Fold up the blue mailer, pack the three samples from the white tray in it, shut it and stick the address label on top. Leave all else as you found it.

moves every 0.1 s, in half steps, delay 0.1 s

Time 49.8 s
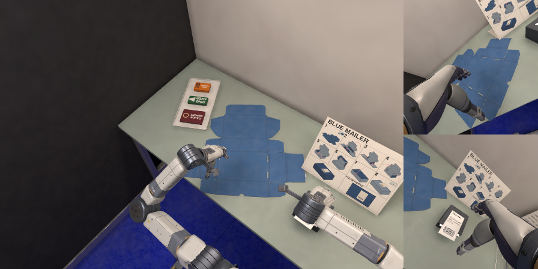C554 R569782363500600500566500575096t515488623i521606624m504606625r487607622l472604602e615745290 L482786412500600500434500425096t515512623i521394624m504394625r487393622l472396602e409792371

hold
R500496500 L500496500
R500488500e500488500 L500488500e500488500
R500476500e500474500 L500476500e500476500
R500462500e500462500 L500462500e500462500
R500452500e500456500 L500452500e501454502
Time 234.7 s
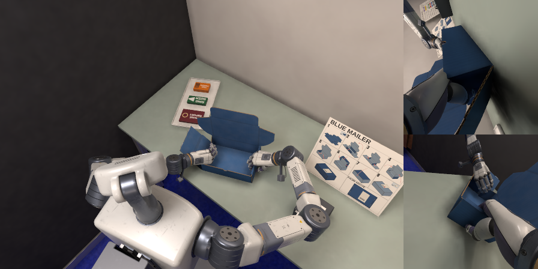C554 R525833430478597509408476532004t516542622i520560624m504561623r488562621l473566609e562772344 L473827457531542586406499534000t517457623i523446625m505447626r488448621l473450609e355789420

R502510506517510482500r500496499
R502514506523510473500t504529484m500495497l500498500
R503518505525508472500i499485494r500494498
R503522505527508475500t503526486m500493497r501493497l502497500
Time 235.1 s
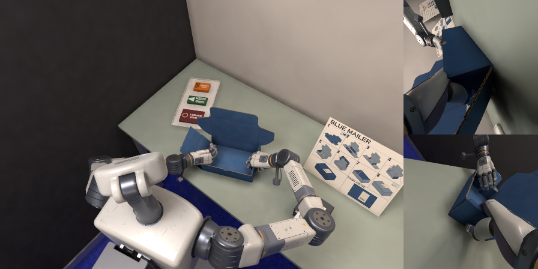C554 R525833431492598521407485533004t516544621i521562624m504563623r487564622l472566609e565770340 L473827457530542586406499534000t517457623i523446625m505447626r488448621l473450609e355789420

R506526506531506478500r501492497
R509528506534506478500
R510532508534506478500
R510536508531506482500t504528484m500494499r500494498l500498500e502506470
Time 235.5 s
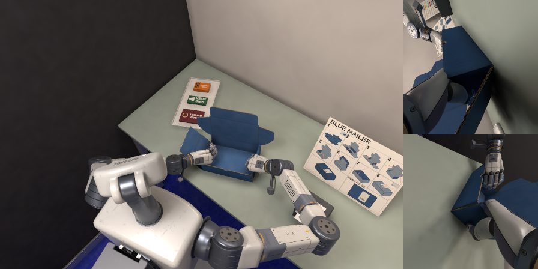C554 R525834431509590543406493534003t516544621i520562624m504563623r488564622l473566609e567770331 L472827457530542586406499533000t517457623i523446625m505447626r488448621l473450609e356790420

R513540508526504485500
R514540507518500491500
R514542507t503529483m500494497r501493498l500497499
hold
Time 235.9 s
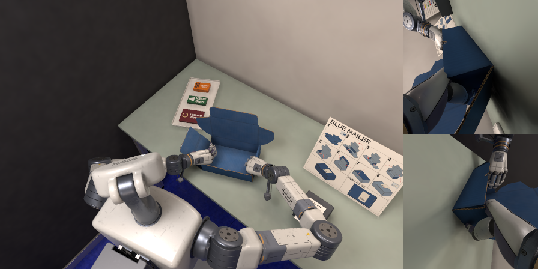C554 R525834432515585550407495536004t517544621i521562624m504563624r487564622l473565609e568769330 L472827457529542586405499533000t516457623i523446625m505447626r488448621l473450609e356790419

hold
R514544507t502523488i500487495m500496498r500494498l500498500
R514548507t501517492i500491497m500498499r500495498
Rt500513495i500493498m500499500l500499500
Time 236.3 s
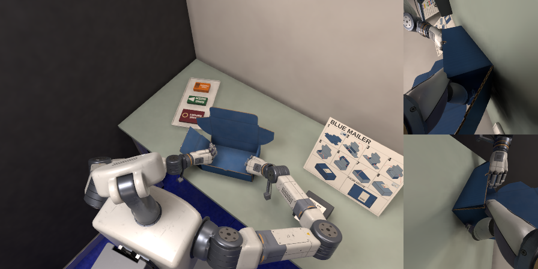C554 R525834432515585550407496536004t517544621i521562624m504564624r487564622l473565609e568769330 L472827457529542586405499533000t517457623i523446625m505447626r488448621l473450609e356790420

Rt500511496i499494499m500499500r500496499l500498500
Rt500509497i499495499m500499500
Rt500508497i499496499m500501500r500497499
R515546505508498497500t500507497i500497499l499499500
hold
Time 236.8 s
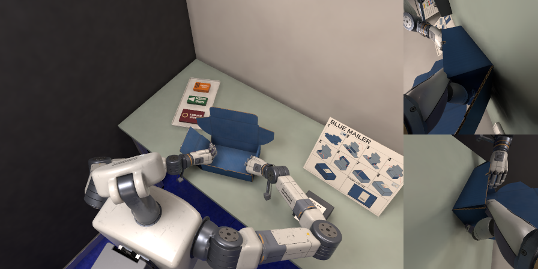C554 R525834432515585551407495536006t517542622i521562624m504565624r487564622l473565609e568769330 L472827457529542586405499533000t517457623i523446625m505447626r488448621l473450609e356790420

Rt500506498
hold
Ri499498499
Ri499497499l499498500
